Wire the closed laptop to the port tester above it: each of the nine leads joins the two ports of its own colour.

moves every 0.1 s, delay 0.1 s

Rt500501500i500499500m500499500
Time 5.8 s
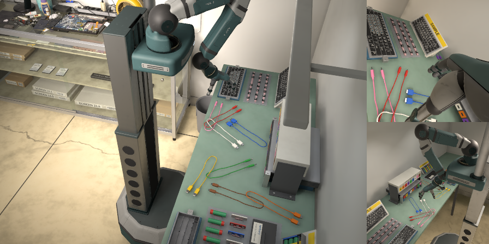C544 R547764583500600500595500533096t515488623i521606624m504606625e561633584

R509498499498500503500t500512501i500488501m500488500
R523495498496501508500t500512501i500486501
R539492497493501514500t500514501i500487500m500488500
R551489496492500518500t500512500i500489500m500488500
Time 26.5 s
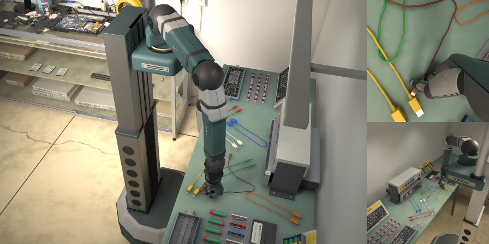C544 R525813468442580515577560481000t544546619i521546620m505540564e523668481

Rt493505499
hold
hold
R499498501
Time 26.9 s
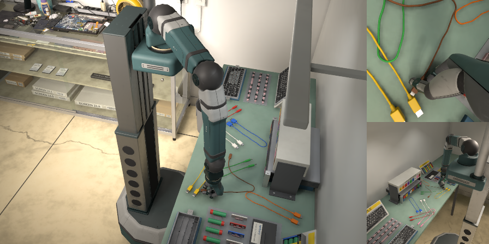C544 R525813468442580515577560481000t544545619i521545620m505540564e523668481

R499495502500502500500
R501494505500511500500
R502495509500521500500
R501497513500527500500
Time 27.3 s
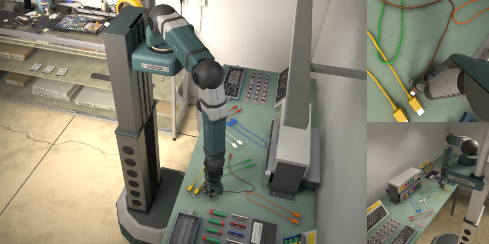C544 R525811470444580521575560472000t544546619i521546621m505540564e523665481

R500499515500530500500
R501499516500531500500
R501499517500531500500
R501499518500530500500
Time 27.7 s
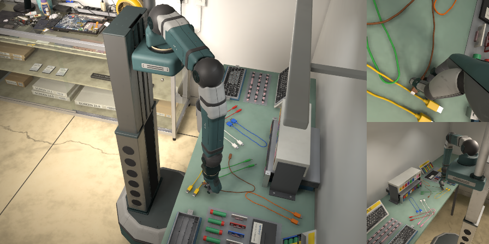C544 R526810478460580545553560440000t544546619i521546621m505540564e523664481

R501500521500530500500
R503500525500531500500
R504500528500530500500
R504500530500527500500
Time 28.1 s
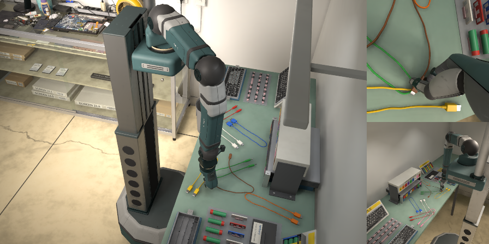C544 R528810487481580557525560424000t544546619i521546621m505540564e525663482

R505500532500525500500
R505500532500524500500
R506500532500523500500
R506500532501522500500
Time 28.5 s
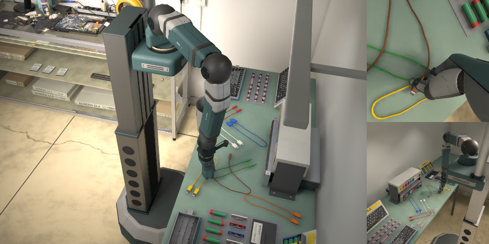C544 R531810501503580560496560420000t544546619i521546621m505540564e532663487

R507500532501521500500
R508500532500520500500
R509500531500519500500
R510500531500517500500
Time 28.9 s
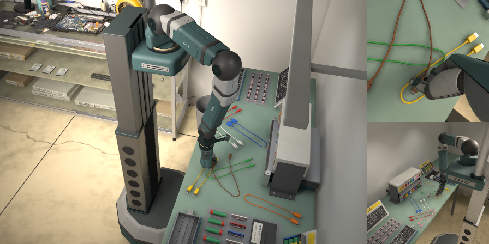C544 R534810515521580556472560425000t544546619i521546621m505540564e542665495

R511500531500516500500
R512500531500516500500
R512500531500515500500
R514500530500514500500
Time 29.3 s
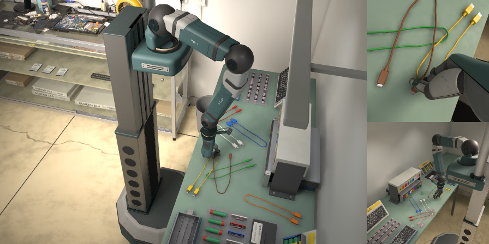C544 R539810528534580550455560434000t544546619i521546621m505540564e555667510

R514500528500514500500
R512502523500511500500
R509504517500508500500
R505506509
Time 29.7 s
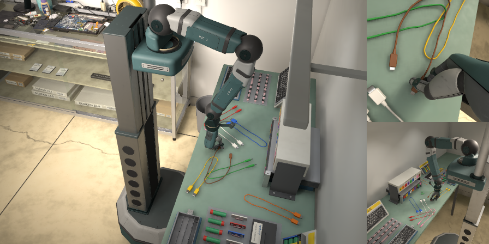C544 R545811539542580543444560443000t544546619i521546621m505540564e563668526

R501507503
hold
hold
hold
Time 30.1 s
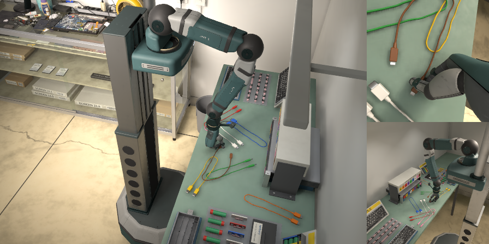C544 R546813540543580542443560444000t544545619i521545620m505540564e563669527

hold
hold
Rt500499501
hold
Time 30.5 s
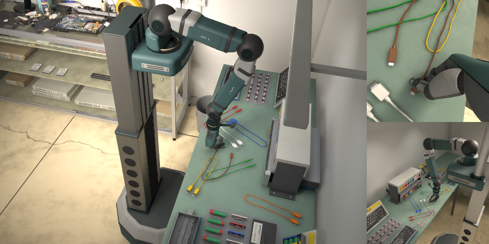C544 R546813540543580542443560444000t545545619i521545620m505540564e563669527

Rt501500500
hold
Rt501502499
Rt501501500
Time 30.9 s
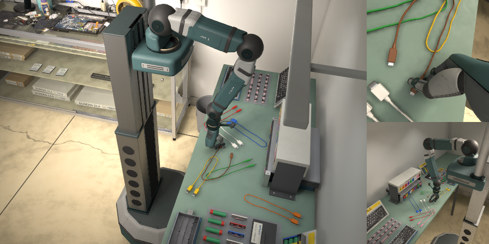C544 R546813540543580542443560444000t547544619i521545620m505540564e563670527

Rt501501500i500501501
hold
Rt502499500
hold
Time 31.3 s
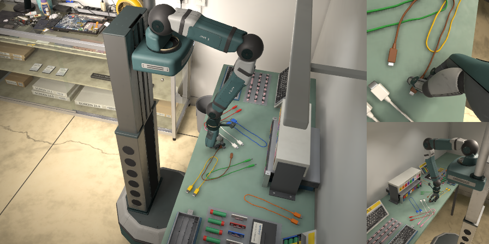C544 R546813540543580542443560444000t549545619i521545620m505540564e563669527

hold
Rt502500499
hold
Rt502500499
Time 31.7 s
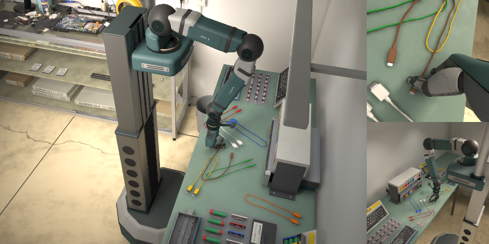C544 R546813540543580542443560444000t552544618i521544621m505540564e563669527

hold
R500498500
R500493501
R499484500500501500500
R497475498
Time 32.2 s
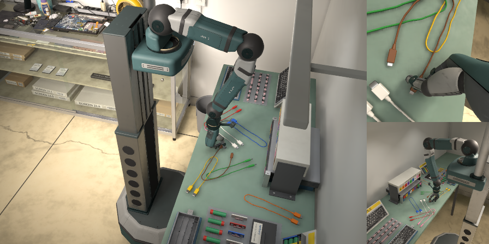C544 R546809540543580542443560444000t553544618i521545621m505540564e563666527

R490468490500504500500
R480466478500509500500
R472466469500513500500
R468466465500515500500
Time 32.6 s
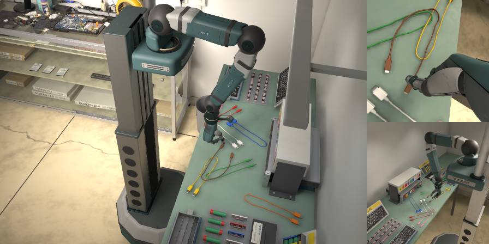C544 R540797534547580538438560449000t553544618i521545621m505540564e557654513

R467466464500516500500
R467467465500517500500
R468467465500517500500
R468467465500516500500
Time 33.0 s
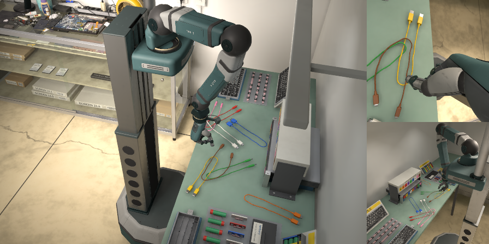C544 R525781516555580524427560468000t553544618i521545621m505540564e535639491

R468467464500515500500
R468467464500514500500
R468467465500513500500
R468467465500511500500
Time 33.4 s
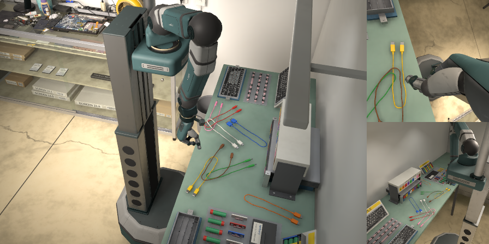C544 R513768502559580513422560482000t553544618i521545621m505540564e509621484

R469467464500510500500
R469467464500508500500
R469467463500507500500
R469467463500505500500
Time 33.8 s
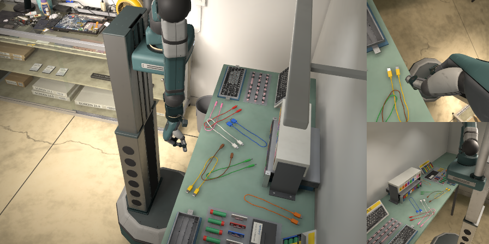C544 R500754486560580505420560493000t553544618i521545621m505540564e489604490

R469467463500504500500
R469467463500503500500
R469467463500502500500
R469467463
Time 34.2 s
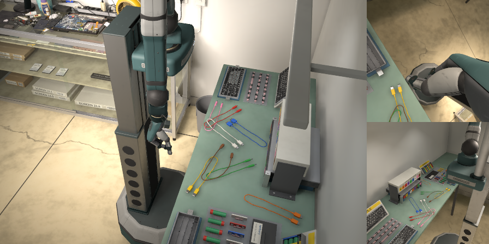C544 R486739469560580501420560498000t553544618i521545621m505540564e479595499

R468467463
R468467463
R472470466500499500500
R477475472
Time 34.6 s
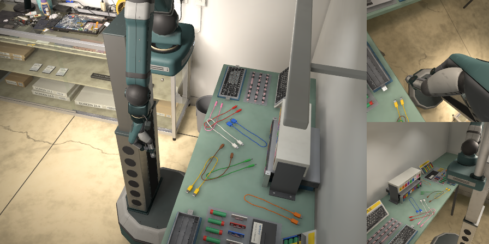C544 R473725454560580501420560498000t553544618i521545621m505540564e473591504

R485483481500499500500
R493492492
hold
hold
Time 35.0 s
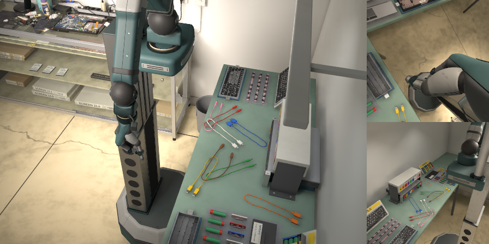C544 R467719447560580502420560497000t553544618i521545621m505540564e471591505

hold
B500500502
B500500506
B500500513
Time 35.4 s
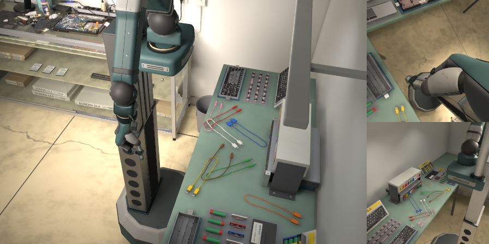C544 R468719447560580502420560497000t553544618i521545621m505540564e472591505

B500500521
R501500500 B500500528
B500500535
B500500541
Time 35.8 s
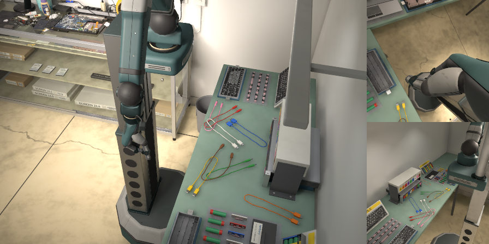C544 R477719447560580507421560490000t553544618i521545621m505540564e476591505

B500500548
R501500500 B500500553
B500500558
B500500563
